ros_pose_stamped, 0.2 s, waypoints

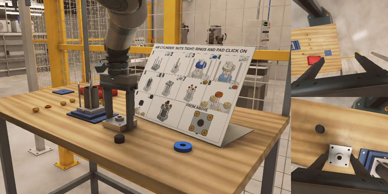R 464 -395 856, 0 0 -100, 0 100 0, 84. L 563 382 1297, 0 0 -100, 0 100 0, 128. Base. Camera -100 -953 1140, 76 60 -24, 62 -78 -1
right_pose: {position: {x: 0.4636, y: -0.3945, z: 0.8555}, orientation: {x: -0.001, y: -1.000, z: 0.001, w: 0.001}}
right_gripper: {position: 0.0835}
left_pose: {position: {x: 0.5628, y: 0.3822, z: 1.2973}, orientation: {x: 0.000, y: -1.000, z: 0.000, w: 0.001}}
left_gripper: {position: 0.1280}
base: {forward: 0.0000, left: 0.0000, turn_left: 0.000}

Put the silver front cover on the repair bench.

right_pose: {position: {x: 0.4631, y: -0.3945, z: 0.8536}, orientation: {x: -0.001, y: -1.000, z: 0.001, w: 0.002}}
right_gripper: {position: 0.0995}
left_pose: {position: {x: 0.5633, y: 0.3819, z: 1.2971}, orientation: {x: 0.001, y: -1.000, z: 0.001, w: 0.000}}
base: {forward: 0.0002, left: 0.0001, turn_left: 0.000}
